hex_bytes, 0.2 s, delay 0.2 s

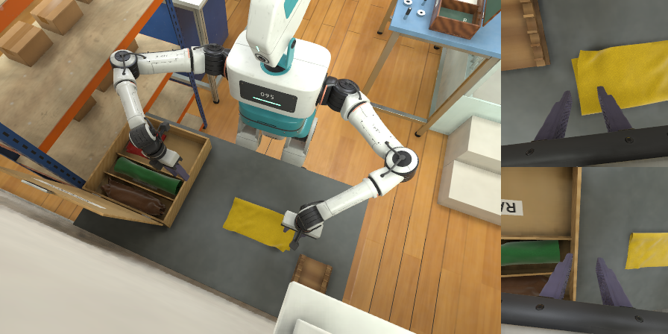R -283 1020 424, 23 97 -9, 86 -24 -45, 43. L 140 1128 231, -9 99 4, -93 -10 36, 47. Base. Camera 1983, -2 91 41, 100 2 0

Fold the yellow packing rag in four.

800800800800800800AA28017F485A7FA810803A21800800800
